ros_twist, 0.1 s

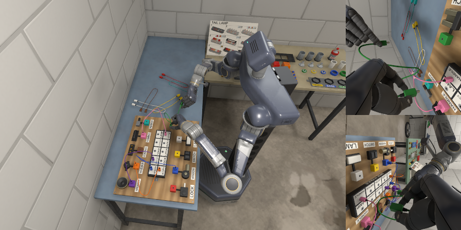R 392 -84 251, 73 12 -67, -17 99 0, 2, tips 15 34 124, 16 58 125, 7 45 63, -10 42 56, -22 42 51. L 468 36 212, 71 -24 -66, 31 95 -1, 2, tips 15 -35 125, 16 -59 126, 7 -45 63, -10 -43 56, -22 -41 51. Base. Camera 530 793 1289, -5 -61 -79, -100 9 0

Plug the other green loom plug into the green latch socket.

right_twist: {linear: {x: -0.007, y: 0.019, z: -0.028}, angular: {x: -0.17, y: 0.02, z: -0.04}}
right_gripper: {position: 0.000}
right_thumb: {thumb_x: 0.000, thumb_y: 0.000, thumb_z: 0.000}
right_index: {index_x: 0.000, index_y: 0.000, index_z: 0.000}
right_middle: {middle_x: 0.000, middle_y: 0.000, middle_z: 0.000}
right_ring: {ring_x: 0.000, ring_y: 0.000, ring_z: 0.000}
right_little: {little_x: 0.000, little_y: 0.000, little_z: 0.000}
left_twist: {linear: {x: 0.000, y: 0.000, z: 0.000}, angular: {x: 0.00, y: 0.00, z: 0.00}}
left_gripper: {position: 0.000}
left_thumb: {thumb_x: 0.000, thumb_y: 0.000, thumb_z: 0.000}
left_index: {index_x: 0.000, index_y: 0.000, index_z: 0.000}
left_middle: {middle_x: 0.000, middle_y: 0.000, middle_z: 0.000}
left_ring: {ring_x: 0.000, ring_y: 0.000, ring_z: 0.000}
left_little: {little_x: 0.000, little_y: 0.000, little_z: 0.000}
cmd_vel: {linear: {x: 0.000, y: 0.000}, angular: {z: 0.00}}
